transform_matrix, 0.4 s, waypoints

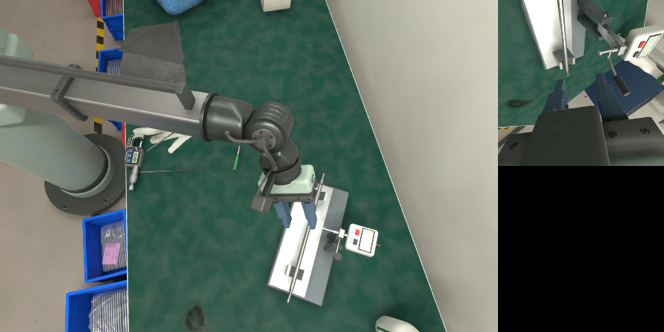R 597 931 199, 58 21 -79, 26 87 42, 42. Camera 685 824 781, -35 4 -93, 17 99 -2
matrix: -0.772 0.256 0.582 0.597 0.445 0.871 0.208 0.931 -0.454 0.420 -0.786 0.199; gripper: 0.042

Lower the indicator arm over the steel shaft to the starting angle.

matrix: -0.666 0.240 0.706 0.622 0.339 0.941 -0.001 0.967 -0.664 0.239 -0.708 0.239
